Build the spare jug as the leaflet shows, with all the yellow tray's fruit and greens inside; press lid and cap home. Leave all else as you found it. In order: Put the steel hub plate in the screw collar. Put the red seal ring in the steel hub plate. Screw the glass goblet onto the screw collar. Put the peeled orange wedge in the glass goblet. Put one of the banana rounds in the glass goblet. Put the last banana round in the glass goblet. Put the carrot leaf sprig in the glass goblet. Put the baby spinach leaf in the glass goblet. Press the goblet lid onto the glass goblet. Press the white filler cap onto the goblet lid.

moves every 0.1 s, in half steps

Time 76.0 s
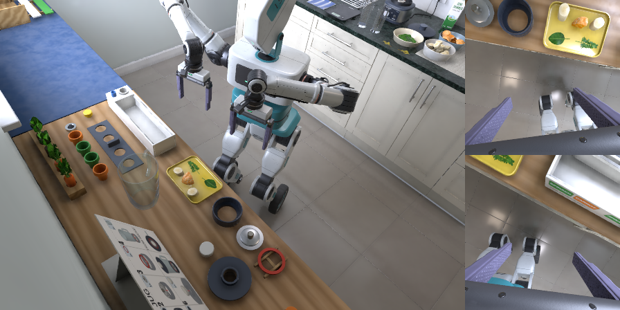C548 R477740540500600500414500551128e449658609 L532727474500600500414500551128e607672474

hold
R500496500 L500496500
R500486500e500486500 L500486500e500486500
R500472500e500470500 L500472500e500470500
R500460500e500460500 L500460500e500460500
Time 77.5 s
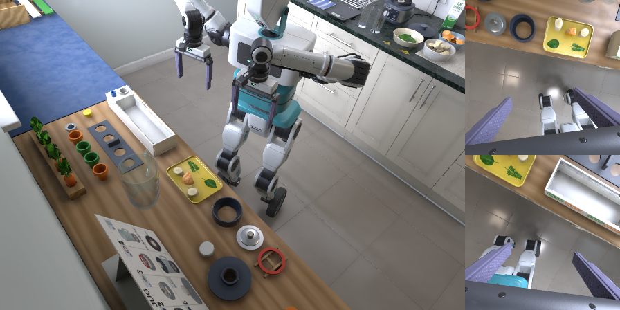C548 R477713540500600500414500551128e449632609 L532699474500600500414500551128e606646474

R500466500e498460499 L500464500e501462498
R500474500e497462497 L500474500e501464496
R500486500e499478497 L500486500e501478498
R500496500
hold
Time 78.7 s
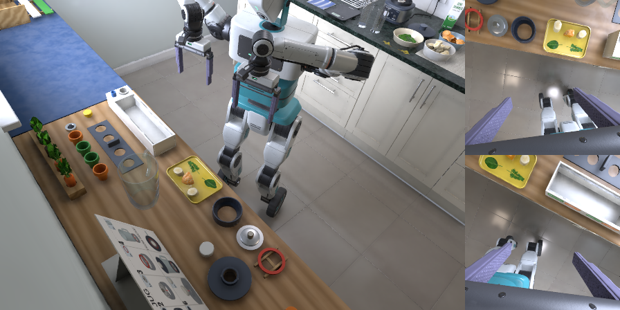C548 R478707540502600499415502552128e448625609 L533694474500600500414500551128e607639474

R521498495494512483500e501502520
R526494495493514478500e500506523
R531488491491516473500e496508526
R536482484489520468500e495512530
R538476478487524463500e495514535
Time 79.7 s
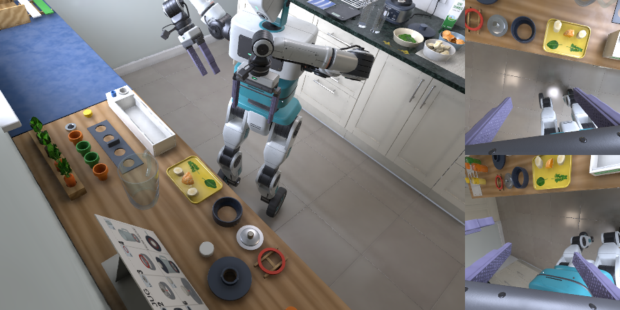C548 R495691527556573461470562572128e446633627 L532694474500600500414500551128e607639474

R494408442479546438500e492540544
R475402441480548436500e490544541
R451400443481550433500e487550538
R428404447483552427500e486556535
R407416453486552424500e486560531
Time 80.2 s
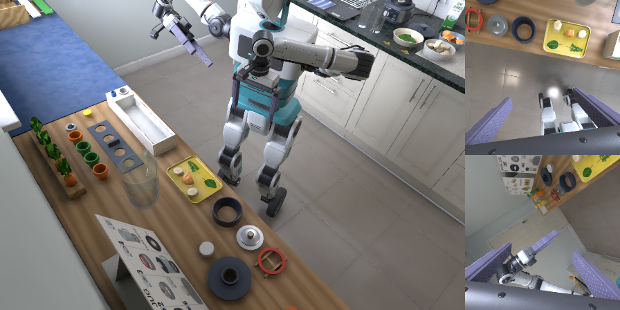C548 R485664511559523422546569555128e444646639 L532693474500600500414500551128e607639474

R389436459492552420500e486562525
R376462465499550418500e485564518
R375496469506546417500e481568510 L500500500
R382532474514542413500e481566504
R401570475523536412500
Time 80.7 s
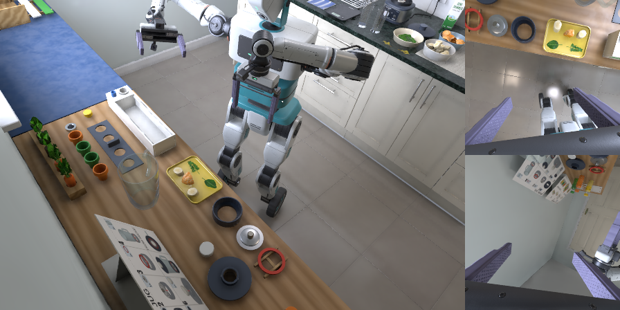C548 R452658502521493402598506520128e439663643 L532694474500600500414500551128e607639474

R430604475533530414500
R464630476542522413500e476566478
R496640477546514413500e476560467
R519624479547510417500e476554461
R524592483543510427500e479540455 Le502498501
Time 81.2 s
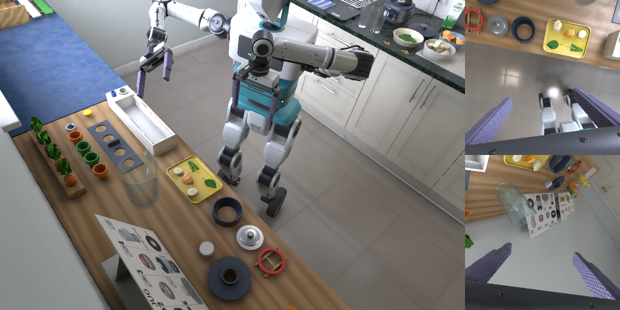C548 R444691495507523403570429488128e433681636 L532694474500600500414500551128e607639474

R520560486540512436500e479528455
R524546488541512439500e478516446
R530538490540512447500e480506445
R534532496541512456500e482498442
R538528502543510461500e483492444
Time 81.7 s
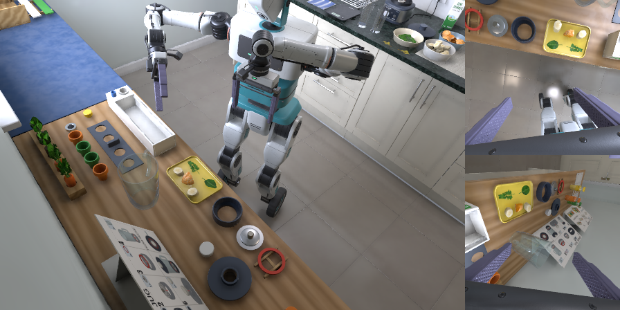C548 R452704493516552416522415452128e428684622 L532694474500600500414500551128e607639474

R539522509543510465500e486484443
R539520515543512472500e488476448
R536514523543514478500e493468450 Le499498502
R532510529543514482500e496460454
R525504535544516487500e498462454
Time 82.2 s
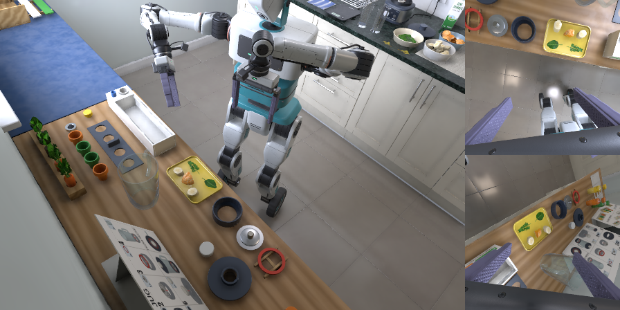C548 R462709498524577441494440420128e425677607 L532694474500600500414500551128e607638474

R517500539542516492500e501460458
R512496541539516498500e504452467
R508492542536518501500e508450469
R502488544535520503500e508456473
R500484545532520506500e511454476
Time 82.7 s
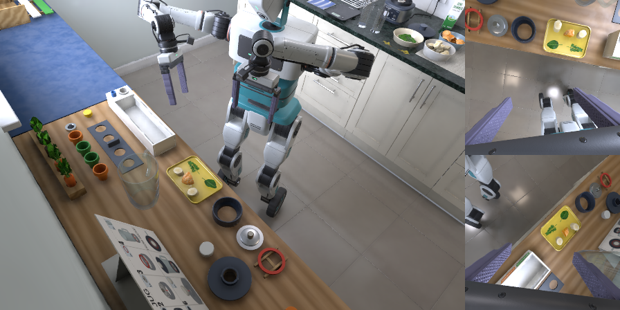C548 R465708509519593468477473407128e426665598 L533694474500600500414500551128e607638474

R497482542529518507500e512456481
R493480540527518508500e513458483
R492480538522518509500e513462488
R493480534520516510500e512466490
R492480531518514509500e512470492
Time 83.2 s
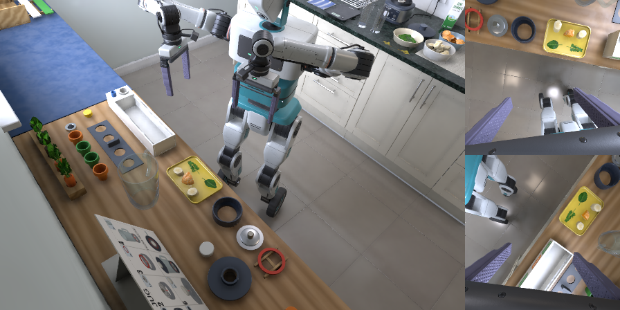C548 R464703519508599487462491408128e430654594 L532694474500600500414500551128e607638474

R492480527514512508500e512474492
R494484521512510507500e510476495
R495488518509510505500
R497490514507508505500
R496494509
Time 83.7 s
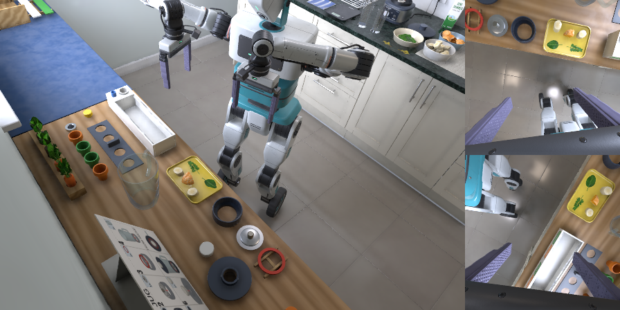C548 R462698526501600499452500412128e432648593 L532694474500600500414500551128e607638474

hold
hold
hold
B501500503
B502500512
B505500523
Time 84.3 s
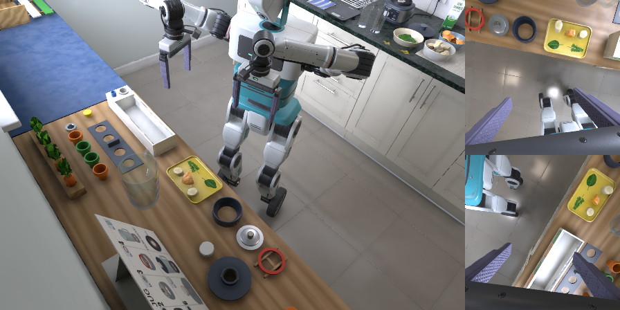C548 R462698525500600500453500411128e432648591 L534694474500600500413500550128e608638475

R503500499 B507500534
R501500496 B510500544
L503500499 B512501553
R501500498 B513501561
B514501568
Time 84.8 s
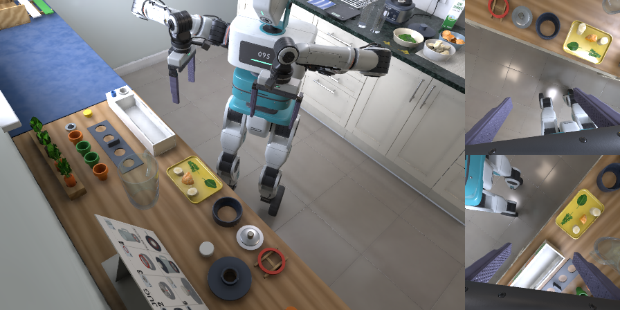C548 R472698502500600500470500405128e430648562 L551694465500600500406500533128e624638480

L502500501 B515501572
B516501575
B516501576
B516501575
B515501573
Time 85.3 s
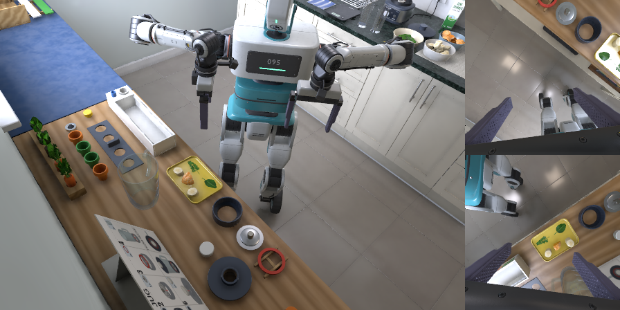C548 R495698472500600500499500400128e437648518 L582694460500600500400500505128e647638494

B515501569
B514501563
B512501556
B510501547
B508500537
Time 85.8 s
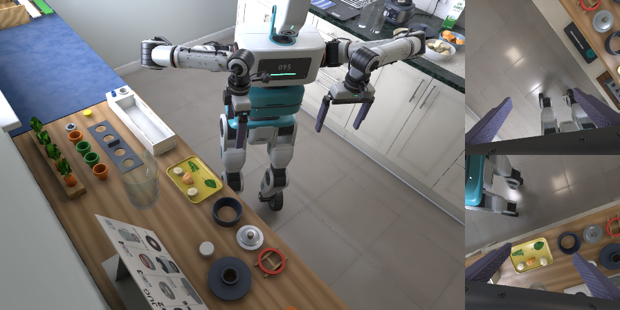C548 R519698453500600500522500402128e453648484 L606694461500600500402500481128e662638510

L498500499 B505500527
R497500501500500500500 B503500516
L497500501 B502500504
B503500493
R498500499 B507500481
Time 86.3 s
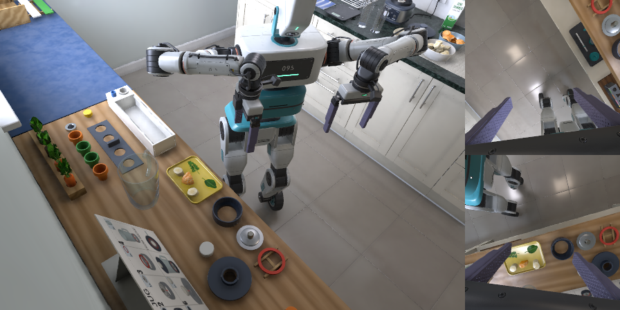C548 R524698450500600500527500404128e457648477 L611694462500600500403500477128e665638513

L499500497 B512500470
B516499460
R498502499500502500500 L499500497 B520499450
R496500500 L496500499 B523499442
B526499435
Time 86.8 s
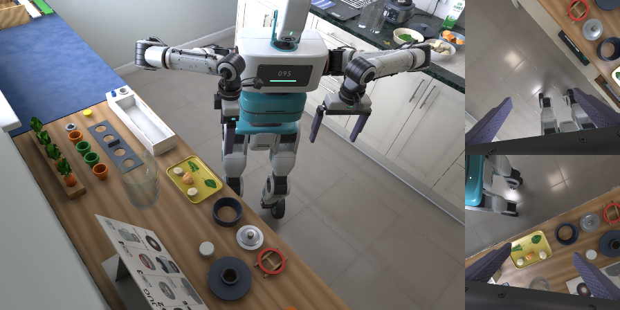C548 R508698448500600500509500400128e446648486 L595694445500600500400500494128e657638486

B528498430
B529498426
B530498424
R499500502 B530498424
B529497426
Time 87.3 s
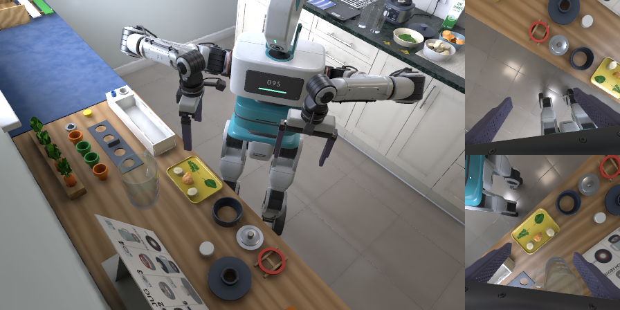C548 R480698450500600500481500402128e431648505 L563694422500600500402500522128e634638445

B528498429
B526498434
B523499440
B520499448
B517499458
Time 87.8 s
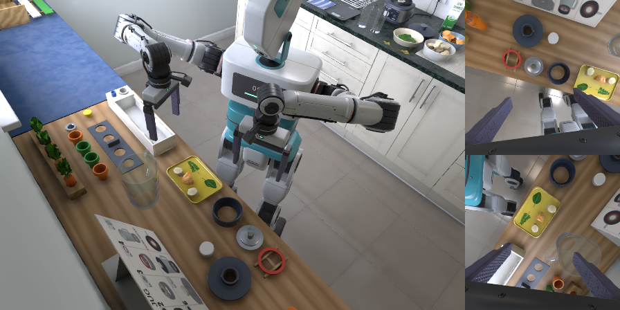C548 R458698458500600500457500410128e424648523 L531694411500600500411500545128e605638416

B513499468
R501500498 L502500501 B508500479
R503500499 B504500490
L504498500
hold
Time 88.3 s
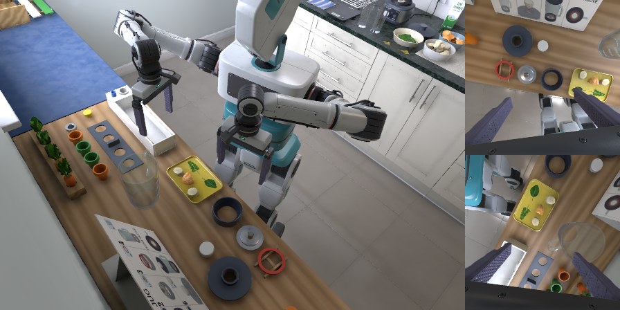C548 R452698462500600500451500413128e422648529 L522694409500600500414500551128e596638409

hold
hold
R495504490500484500460 L504518495500496500460
R489510479500468500460 L510538491500492500460
R482520463500456500460 L515562484500492500460
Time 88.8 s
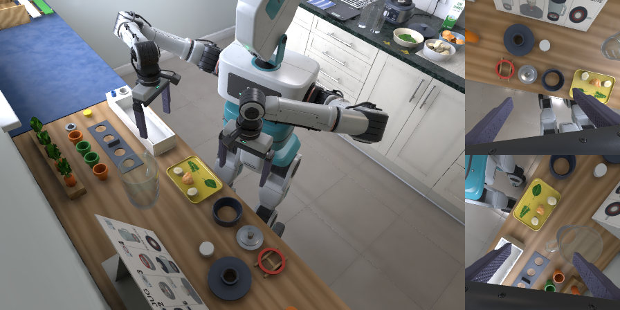C548 R451699459500600500462500408128e422649527 L523698408500600500413500549113e598640408

R476524450500448500500 L518580481500490500460
R473526447500446500479e502510462 L521592480500488500460e524534483
R474526449498446499500 L523596479500488500473e523534485
R477524453497444501500 L523594479500488500500e521538485
R481522456499444502500 L521594478500486500500e518540486
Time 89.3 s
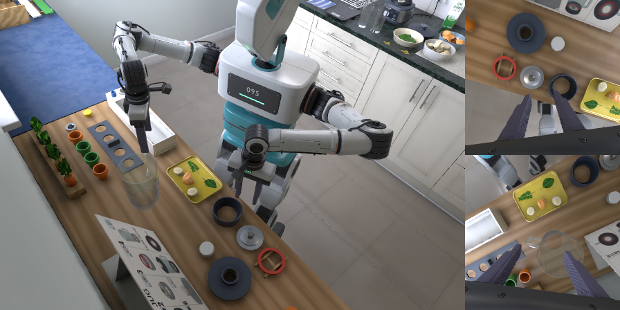C548 R444706446501600500513500401087e423653516 L529722403500600500408500539046e604650403

R481520460499446502500 L522596476500484500500e520540486
R483520466498446499500 L523594479500482500500e518540488
R486518471498444499500 L521588480500480500500e512536490
R487518473497444501500 L518580481500478500500e507532492
R488516476499444502500 L514560486499478502500
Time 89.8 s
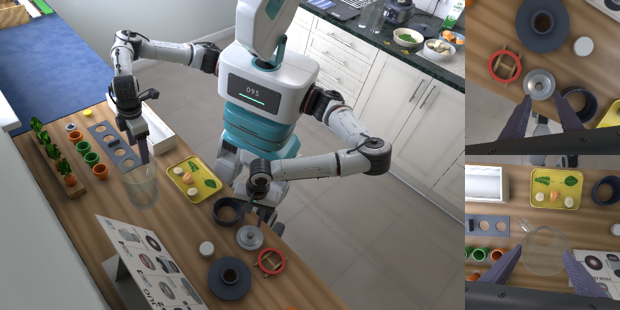C548 R439711437500600500561500421086e424657509 L535748397500600500402500522046e607661400

R490514481500444500500 L510540491499480502500
R492510486498446499500 L504520495500488500500
R495510490498448499500e500504494
R497510492499454502500 L499498502
R499508497499466502500
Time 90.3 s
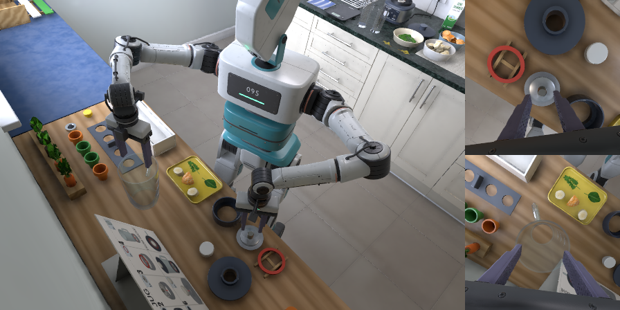C548 R437714433500600500592500460086e424659506 L536753396500600500401500512046e607663399

R500504500500482500500
hold
R500500500
hold
L500502500
L500516500
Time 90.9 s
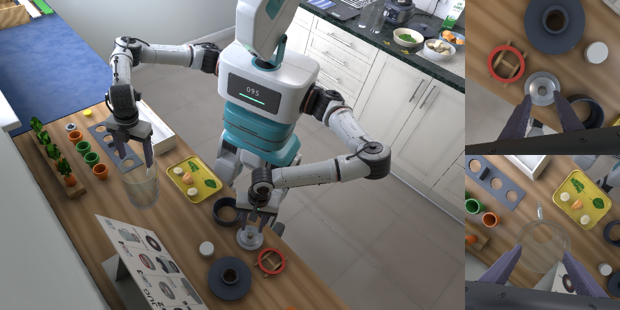C548 R437715433500600500595500468086e424660505 L536753396500600500401500512046e607663399

L501532498
L501546498
L500550500
L500540500
L501526498
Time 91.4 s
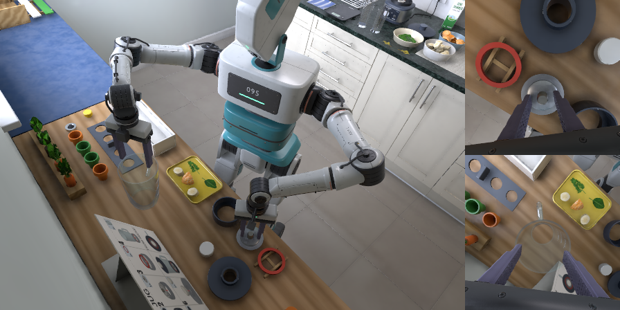C548 R437715433500600500595500468086e424660506 L536765395500600500401500512046e605668398

L500514500
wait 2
L500500500500500500460
L500500500500500500460
L500500500500500500460
hold
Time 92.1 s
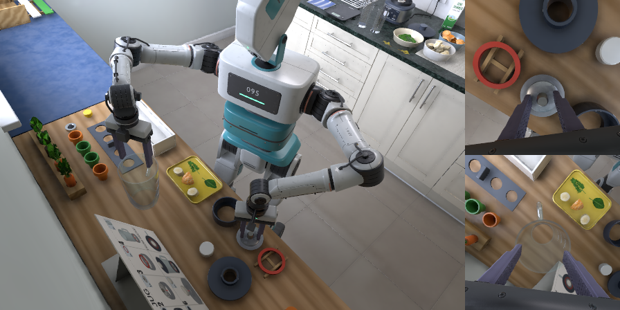C548 R437715433500600500595500468086e424660506 L536766395500600500401500512036e605669398

L500500500500500500464
hold
hold
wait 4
L500478500
L497456501
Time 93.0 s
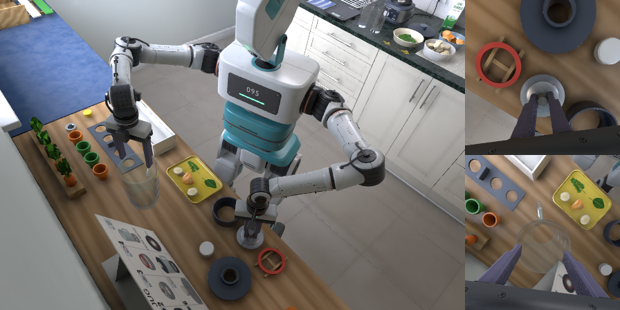C548 R437715433500600500595500468086e424660506 L536763395500600500401500512022e605668398

L486436514e500466506
L473430532e483460506
L453452555e456472502
L438484572e434482500
L434500577
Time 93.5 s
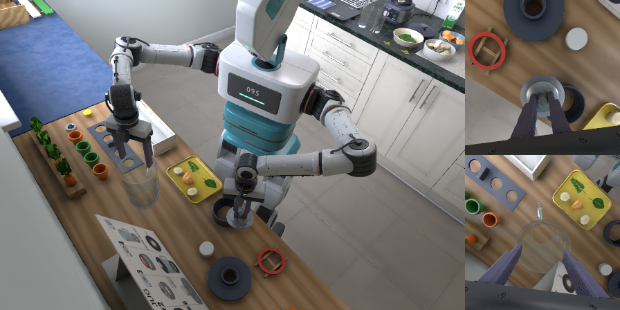C548 R437715433500600500595500468086e424660505 L524752409500600500401501512022e597661399

L438500572
R500500500 L455506556
L472512534
L488508515
L497502503
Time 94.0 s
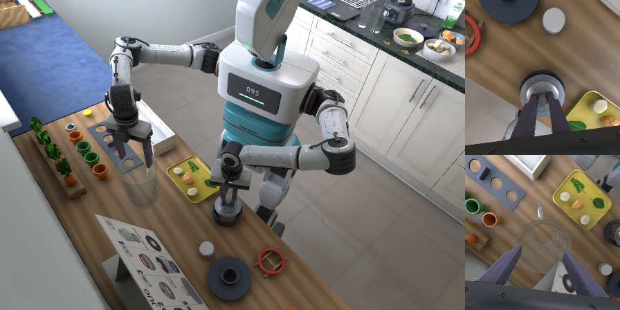C548 R437715433500600500595500468086e424660505 L515753420500600500401500512022e583661400

hold
hold
L501518498
L503534499
L502542501
L500542500
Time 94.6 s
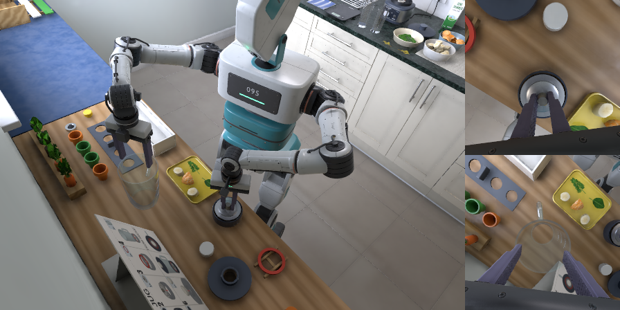C548 R437715433500600500595500468086e424660505 L516760419500600500401500512022e582664399

L499536502e489512500
L500526500500500500518
L500512500
hold
L500502500
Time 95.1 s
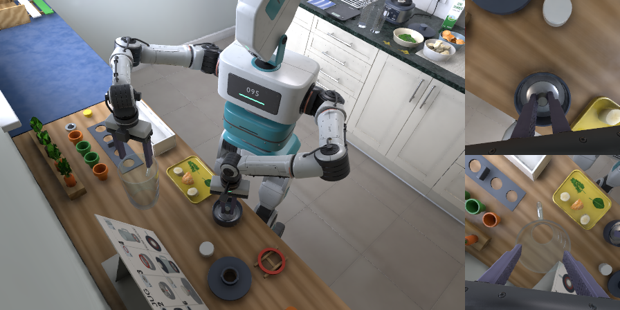C548 R437715433500600500595500468086e424660505 L516766419500600500401500512022e581667399

hold
hold
hold
hold
L500478500
L504460495500500500496
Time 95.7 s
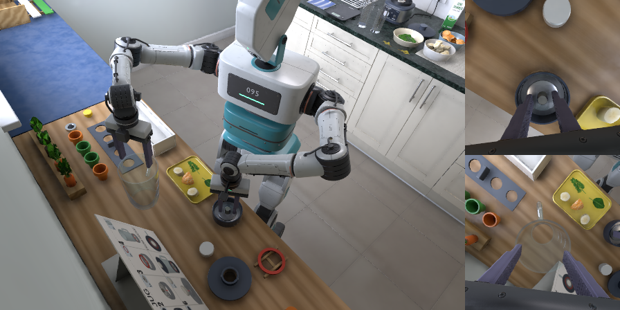C548 R437715433500600500595500468086e424660505 L516763419500600500401500512040e581666399

L523456473
L544462446
L558474428
L565484420
L568490419e576498503
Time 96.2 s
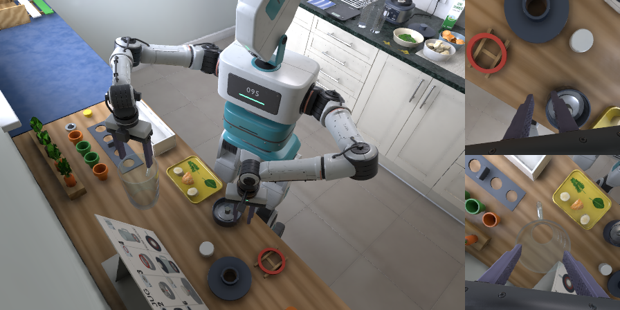C548 R437715433500600500595500468086e424660505 L530755402500600501401499512036e599663398

L568492419e568496507
L568494417
L568498417
L564500422
L560504429
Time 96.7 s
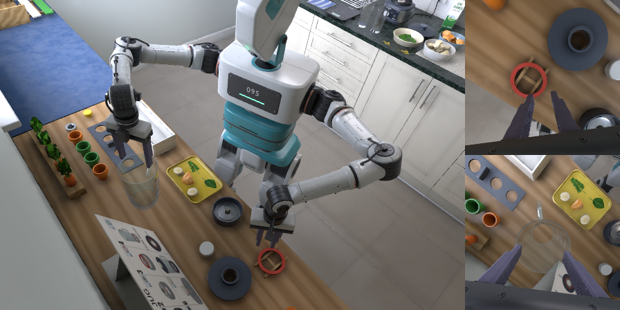C548 R437715433500600500595500468086e424660505 L548754380500600501401500512036e616665400

L544510448
L526514467
L511510483
hold
hold
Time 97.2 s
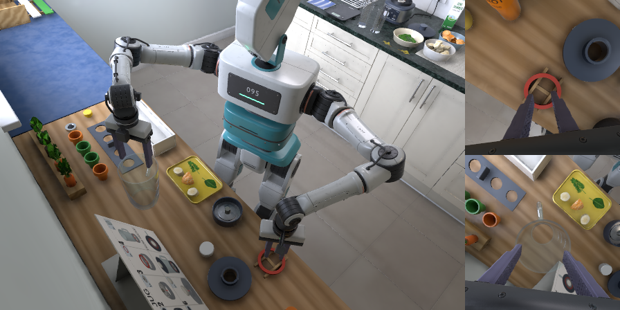C548 R437715433500600500595500468086e424660505 L553756374500600501401500512036e620668401

L499500502
hold
hold
L500514500
L500530500
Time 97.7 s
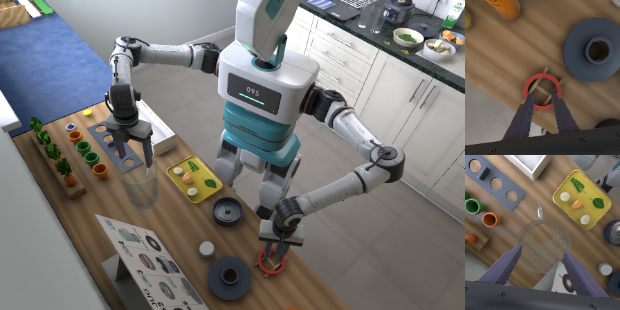C548 R437715433500600500595500468086e424660505 L553758374500600500401500512036e620668401

L500540500e489506496
L500540500e491506496
L498532499e497514497
L500524500e499514497
L500514500e498504499
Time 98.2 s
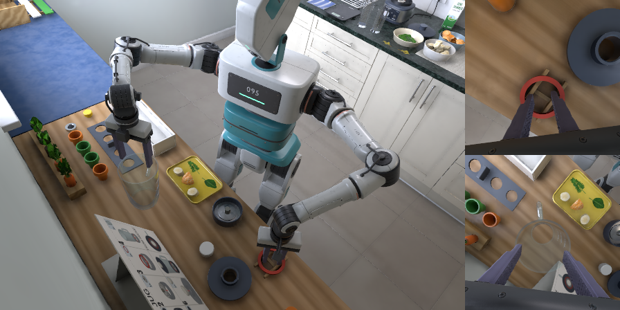C548 R437715433500600500595500468086e424659505 L553767374500600501401500512036e617671400

hold
L500498500
hold
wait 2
L500502500500500500518
hold
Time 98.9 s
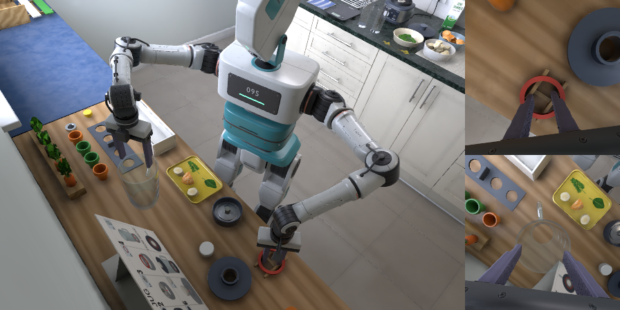C548 R437715433500600500595500468086e424660505 L553767374500600500401500512036e617671400

hold
L500498500
hold
hold
hold
L500498500
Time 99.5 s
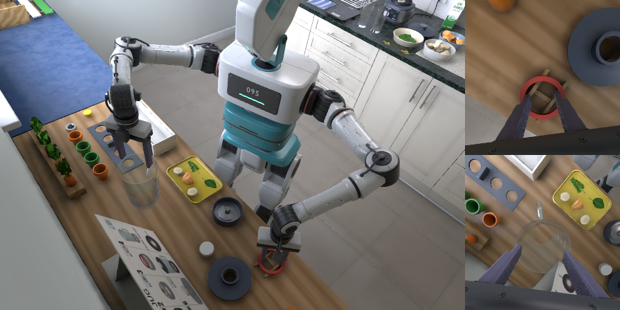C548 R437715433500600500595500468086e424660505 L553767374500600500401500512049e617671400

L500482500
L497462501
L493442508
L483434521
L463450546
